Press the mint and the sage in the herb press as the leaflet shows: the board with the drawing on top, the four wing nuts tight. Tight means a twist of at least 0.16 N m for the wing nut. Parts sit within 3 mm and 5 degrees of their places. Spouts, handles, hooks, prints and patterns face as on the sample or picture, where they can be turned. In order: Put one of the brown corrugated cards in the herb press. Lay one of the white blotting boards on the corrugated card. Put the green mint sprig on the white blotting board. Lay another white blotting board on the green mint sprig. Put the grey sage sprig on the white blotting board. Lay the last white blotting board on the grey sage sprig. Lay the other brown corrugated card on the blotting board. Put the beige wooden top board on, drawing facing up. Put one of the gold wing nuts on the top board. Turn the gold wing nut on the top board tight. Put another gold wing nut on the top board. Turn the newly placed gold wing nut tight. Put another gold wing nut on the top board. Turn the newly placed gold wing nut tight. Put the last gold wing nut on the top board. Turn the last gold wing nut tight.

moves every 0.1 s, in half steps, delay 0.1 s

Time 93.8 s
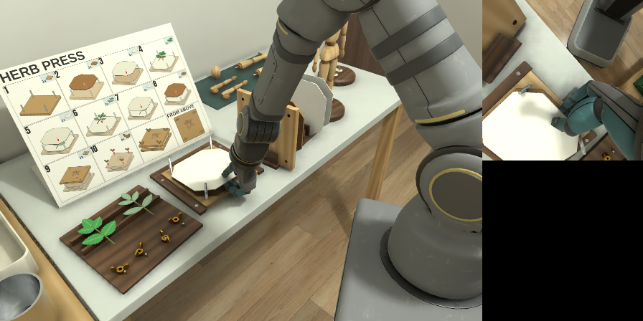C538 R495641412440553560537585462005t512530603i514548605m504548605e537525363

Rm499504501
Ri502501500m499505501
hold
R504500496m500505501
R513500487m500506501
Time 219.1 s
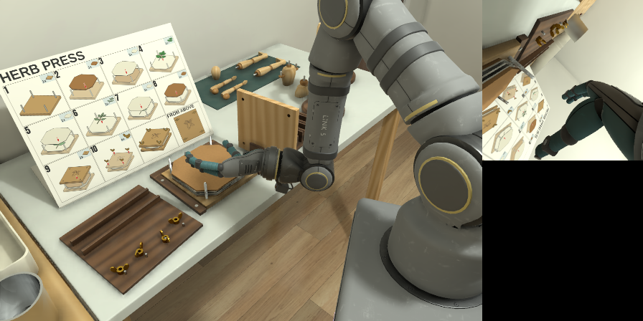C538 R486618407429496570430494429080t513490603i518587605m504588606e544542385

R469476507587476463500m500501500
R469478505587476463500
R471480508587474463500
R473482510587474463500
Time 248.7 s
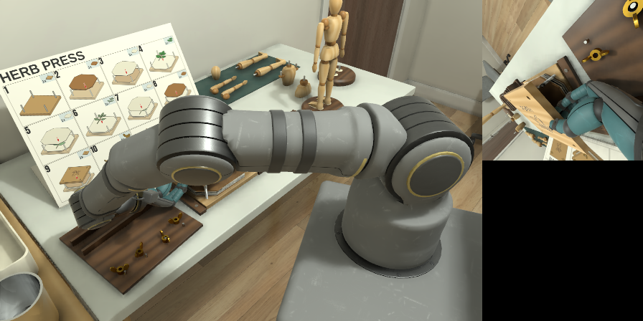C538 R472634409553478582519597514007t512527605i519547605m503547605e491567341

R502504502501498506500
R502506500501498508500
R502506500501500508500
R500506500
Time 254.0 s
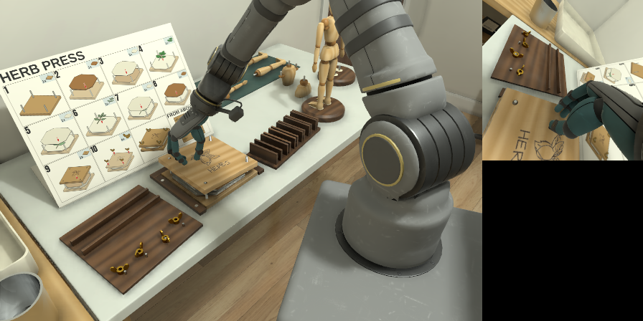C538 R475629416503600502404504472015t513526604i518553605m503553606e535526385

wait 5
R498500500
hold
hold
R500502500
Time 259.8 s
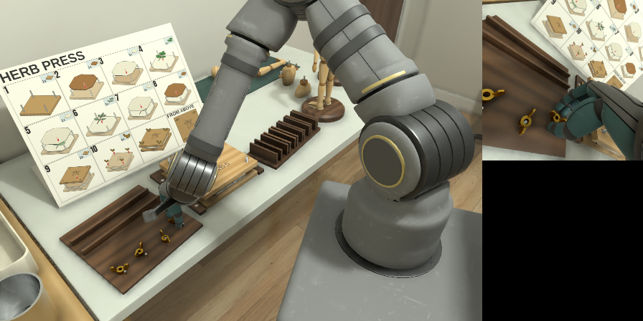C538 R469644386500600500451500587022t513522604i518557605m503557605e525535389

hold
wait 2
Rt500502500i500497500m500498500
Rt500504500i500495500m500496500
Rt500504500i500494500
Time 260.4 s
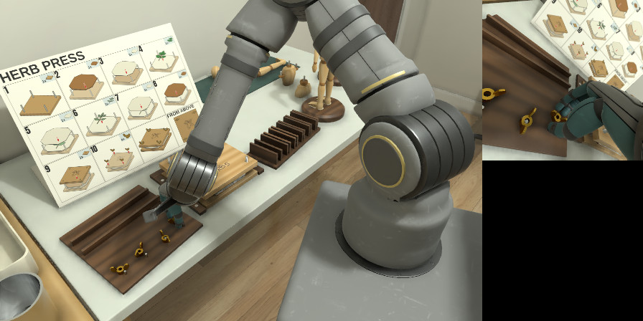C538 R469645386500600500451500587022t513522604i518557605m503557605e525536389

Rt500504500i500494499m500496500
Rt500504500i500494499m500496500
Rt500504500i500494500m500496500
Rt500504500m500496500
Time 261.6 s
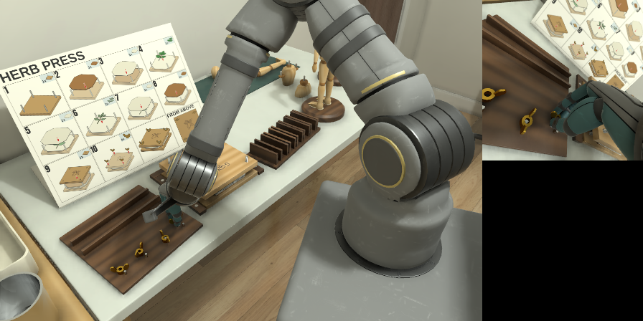C538 R469645386500600500451500587006t513529604i518547606m503548605e525536389

Rt501508497i499494498
hold
hold
Rt501508498
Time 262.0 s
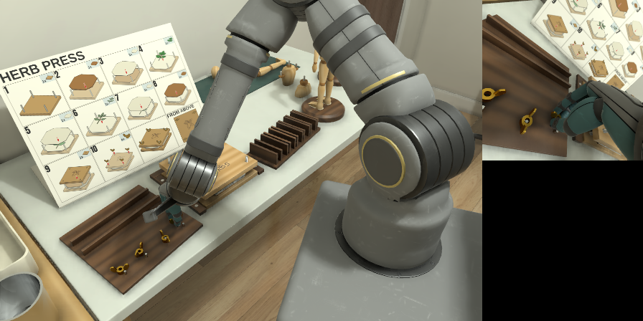C538 R469645386500600500451500587006t512529604i518547605m503548605e525536389

R500498502i500494498m501497499
R500494502t501509498
R500486502
R500478504t501509497i499493497e512488497
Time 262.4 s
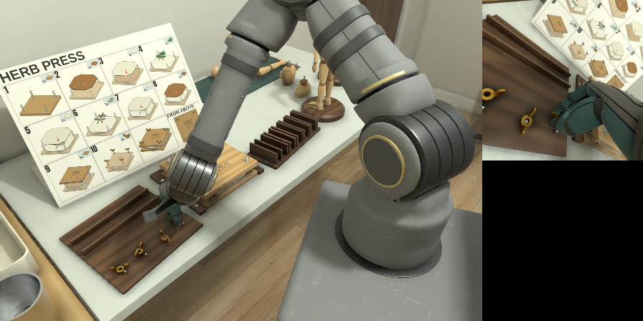C538 R469645386500600500451500587006t512529604i518547606m504548605e525535389

R497470516502504500500e518482496
R491464535502508500500e522482496
R485458565502516500500t501510497e526480498
R478452595500522500500t502510497
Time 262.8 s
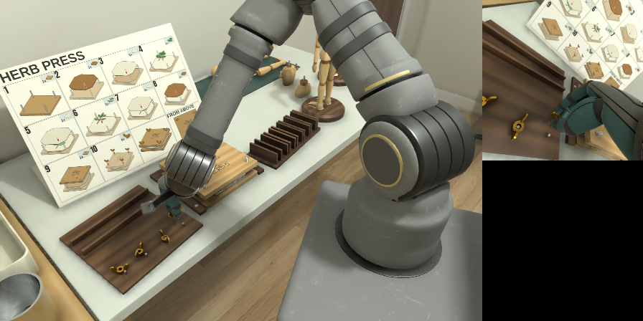C538 R468640388500600500453500588006t512529604i518546605m504548605e528533388

R474448618500528500500
R473448630500530500500t502511497
R475452628500530500500
R478460617500528500500
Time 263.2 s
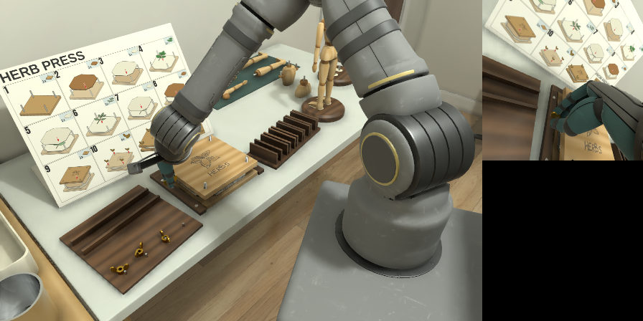C538 R464633405500600500466500594005t512529604i518547605m504548605e531531389

R482470593500522500500e502520520
R489480565500516500500
R495488542
hold
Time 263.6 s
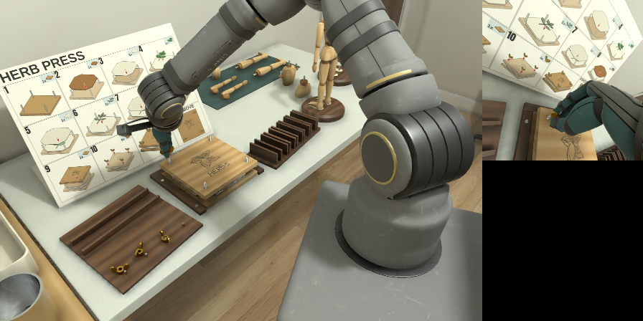C538 R461627421501600500479500598005t512529605i518547605m504548605e532533391

R497498508502502502500
hold
hold
R500500500500500500500
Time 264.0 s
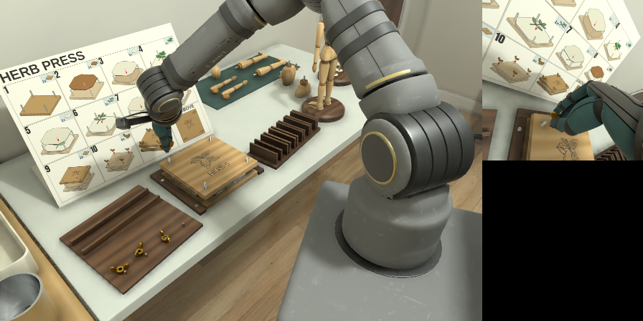C538 R461626424500600500481500598005t512529605i518547605m504548605e532534392

hold
R500502500
R500506502
R500510500
R500514500
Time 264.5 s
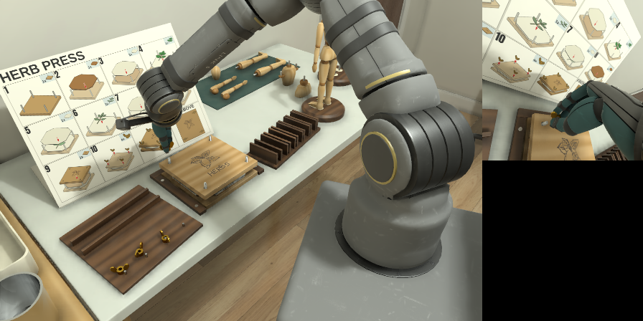C538 R461627424500600500481500598005t512529605i518547605m504548605e532534392

R500514500
R500516500
R500514500
R500514500
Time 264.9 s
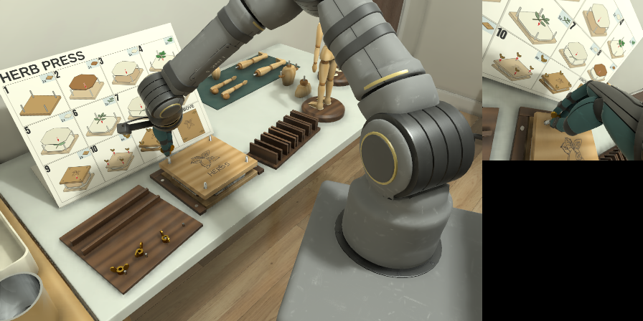C538 R461630424500600500481500598005t512529605i518547605m504548605e531535393

R500514500
R500514500
R500514500
R500514500
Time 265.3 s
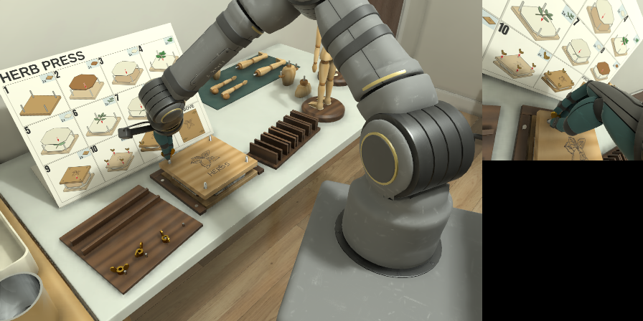C538 R461632424500600500481500598005t512529605i518547605m504548605e530537393

R502514502
R502512502
hold
R500504500
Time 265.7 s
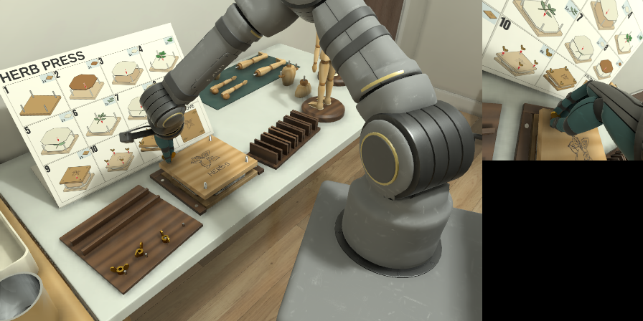C538 R461634424500600500481500598005t513529605i518547605m504548605e530538394

hold
hold
hold
Rt501508498i500494498m500498499
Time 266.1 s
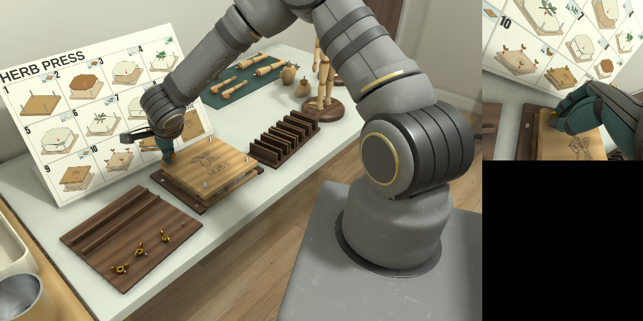C538 R461635424500600500481500598005t513529605i518547605m504548605e529538394

Rt500503499i500498499m500499499
Rt500499500i500501500m500501500
Rt500499500i500501500
Rt500498500i500502500m500502500
Rt500498500i500502500m500503500
Rt500495500i500507500m500506500
Rt500491500i500511500m500510500
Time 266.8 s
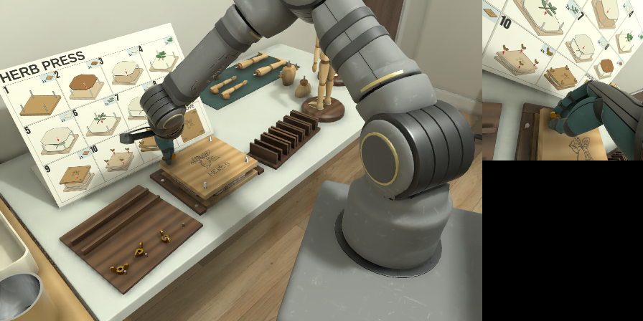C538 R461635424500600500481500598011t512527605i518549605m504551605e529538394

hold
hold
hold
hold
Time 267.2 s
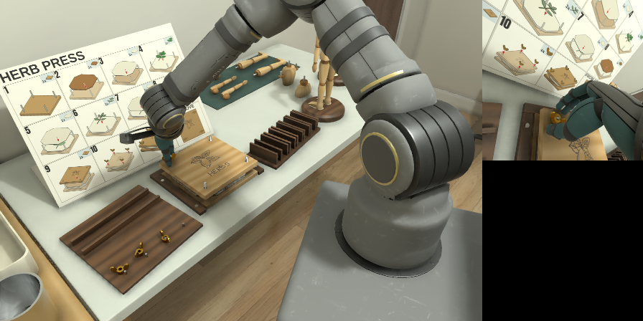C538 R461634424500600500481500598029t512518605i518560605m504560605e529538394

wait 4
R498498502
R483496513
R470492528
R472498546
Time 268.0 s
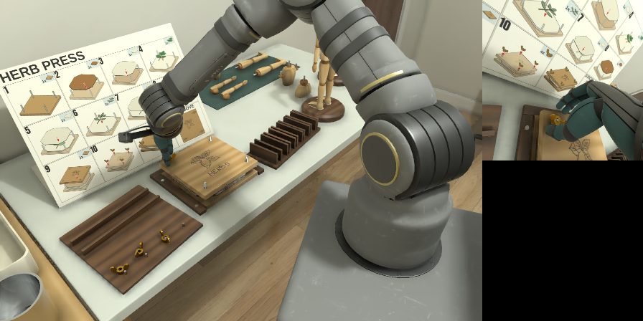C538 R460634425500600500481500598030t512518605i518560605m504561605e529538394

R485502557
R506490549500500500500
R522476530t501505499
R530468499t500507499
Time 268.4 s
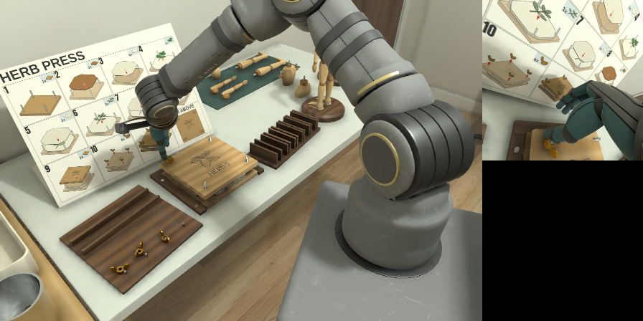C538 R457633432500600500481500598035t514513605i518560605m504561605e528542396

R533472471t499508499
R537500467t497505499
R536528475t498501500e512494503
R508534475t499498500e495512508
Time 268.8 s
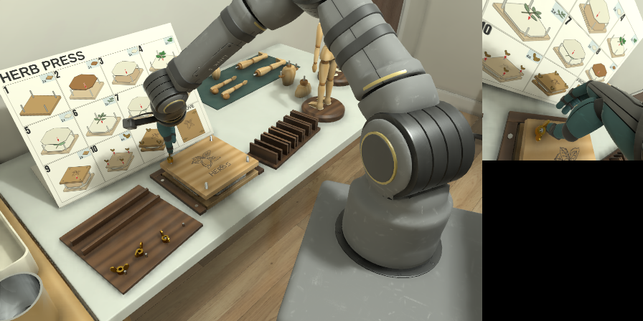C538 R463631429500600500481500598027t513520604i518560605m504561605e532536394

R474522470
R447506486
R443498515
R468500546t503499501
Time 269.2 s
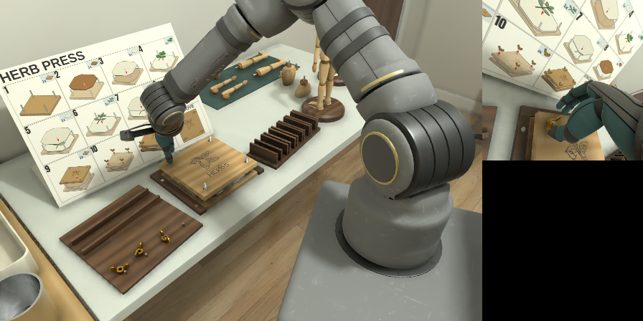C538 R460634426500600500481500598030t509518604i518560605m504561605e530539395

R499498560t506501501
R517482542t506506500
R525468514t503510499
R529470484t500511499
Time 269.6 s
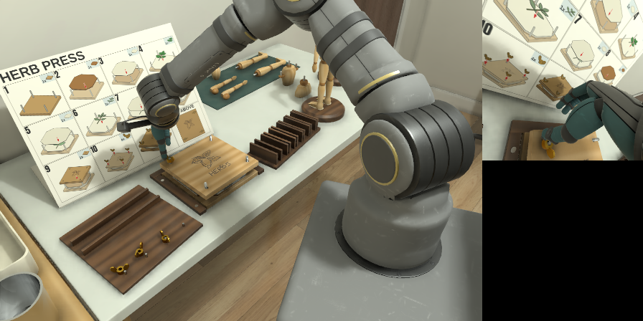C538 R458633432500600500481500598036t516512605i518560605m504561605e529541396

R537486469t498509499
R535516469t497504499
R522534476t498499500
R490528477t498497500
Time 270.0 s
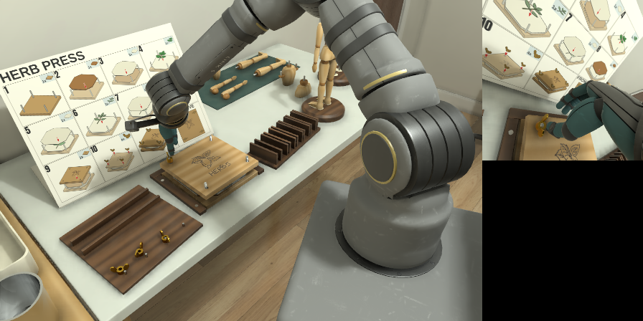C538 R463632428500600500481500598026t514521604i518560605m504561605e532536394

R456512478
R446502501t500497500e469534507
R453500532
R484498553t505499501
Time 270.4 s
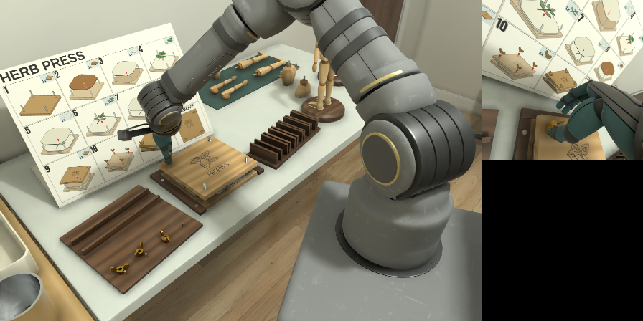C538 R459634426500600500481500598031t508516604i518560605m504561605e529539394

R511492557t506503501
R524476528t505508500
R523464494t501512499
R532476475t498513499
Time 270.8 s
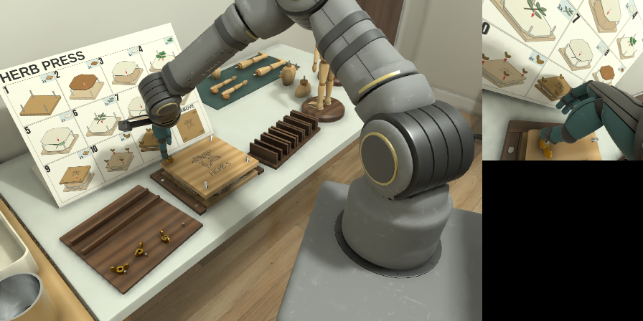C538 R459633432500600500481500598036t518511605i518560605m504561605e529541396

R541502471t496510499
R530526472t497502500
R506534474t498498500
R468520477t499496500
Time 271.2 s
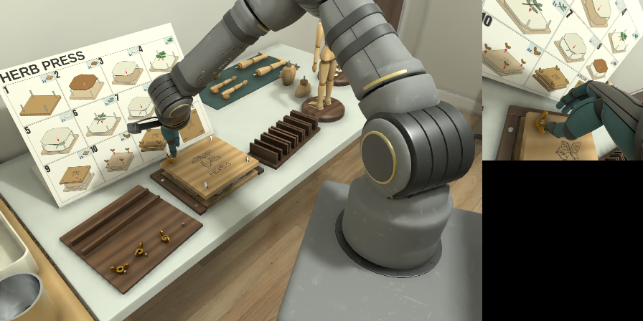C538 R464633428500600500481500598026t514522604i518560605m504561605e532536394

R445504487
R448500518t501496500
R468502547
R499494554t506500501e511516517
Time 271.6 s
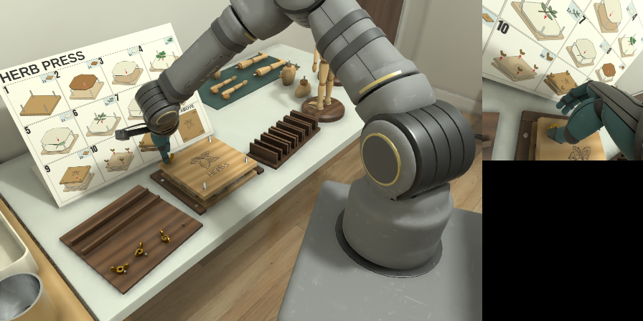C538 R458634427500600500481500598033t508514604i518560605m504561605e528540394

R521480542t506505500
R527474512t503510500
R521472486t500512499
R514480479t497513499
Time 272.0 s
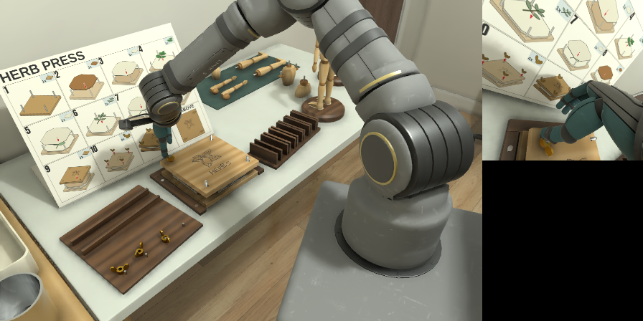C538 R459632432500600500481500598036t518512605i518560605m504561605e530540396

Rt495510499
Rt496503499
Rt498498500
Rt499496500
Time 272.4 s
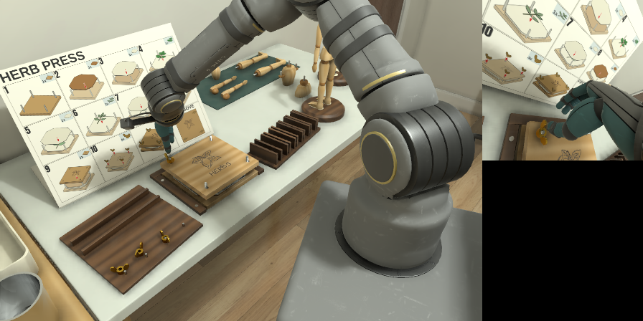C538 R461630430500600500481500598025t513522604i518560605m504561605e532538395

R500500500
R490508497
R471524490
R472530502
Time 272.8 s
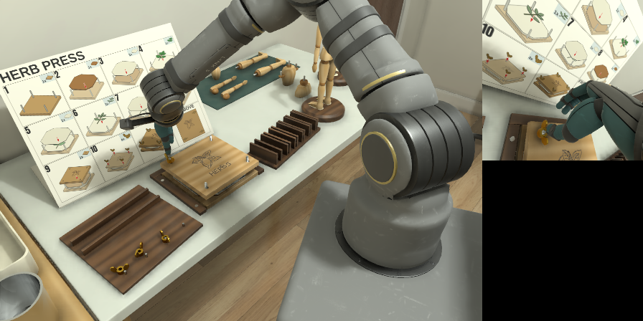C538 R460631429500600500481500598029t513519604i518560605m504561605e531538395

R491526531
R515502537
R523468512
R532466483
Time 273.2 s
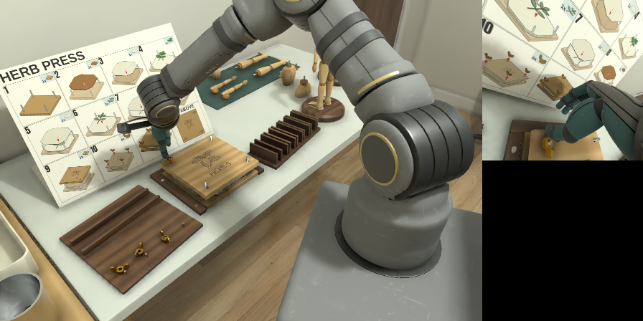C538 R458634432500600500481500598032t515516604i518560605m504561605e529542396

R543490469t497502500
R537520467
R511534467
R474526474
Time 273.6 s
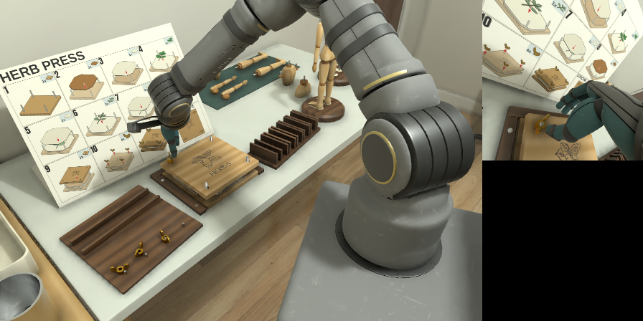C538 R464633428500600500481500598029t512518604i518560605m504561605e532536394

R443508491
R446498522t501500500e475536512
R475500554
R505490557t505502500
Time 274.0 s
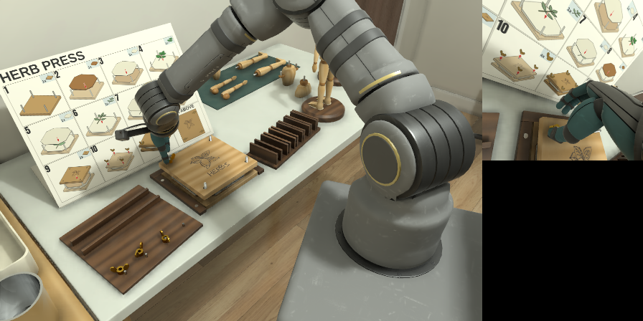C538 R457634427500600500481500598032t509515604i518560605m504561605e528540395

R520470530t505505500
R530466497t502508499
R542480473500500500500t499508499
R541508465t497506499
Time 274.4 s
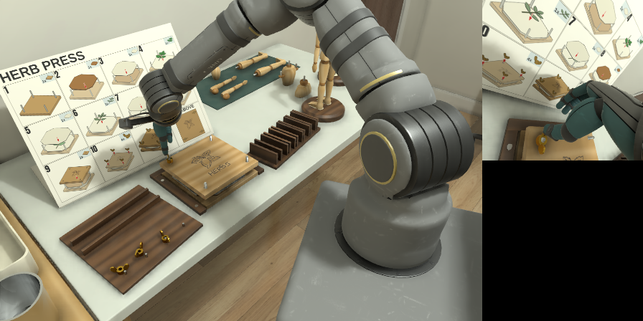C538 R460631431500600500481500598030t516517604i518560605m504561605e530540396

R523532466t498501500
R488532473t498498500
R449514482
R441502509
